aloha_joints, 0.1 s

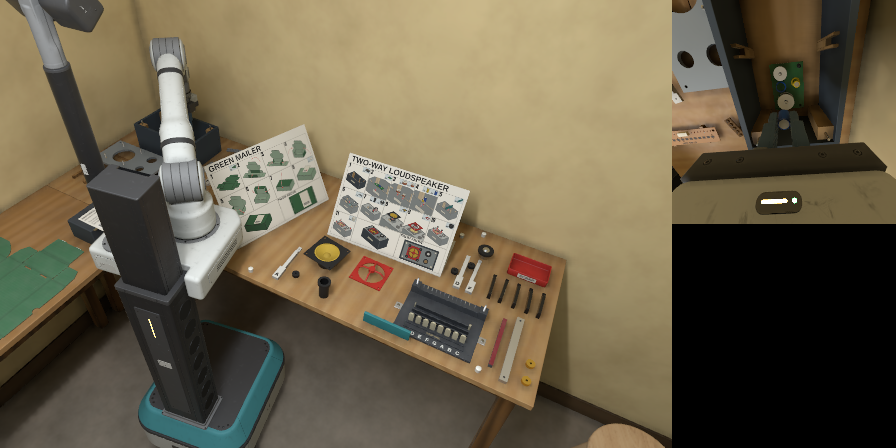R joints -32 54 75 0 51 -47, 614 349 948, -1 0 -100, 98 -20 -1, 16. Torso joints 599. Base. Camera -832 -686 2012, 71 19 -68, 31 -95 5
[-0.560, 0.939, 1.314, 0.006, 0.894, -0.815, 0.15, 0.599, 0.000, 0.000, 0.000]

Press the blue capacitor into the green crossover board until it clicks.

[-0.586, 1.015, 1.275, 0.009, 0.850, -0.808, 0.00, 0.599, 0.000, 0.000, 0.000]
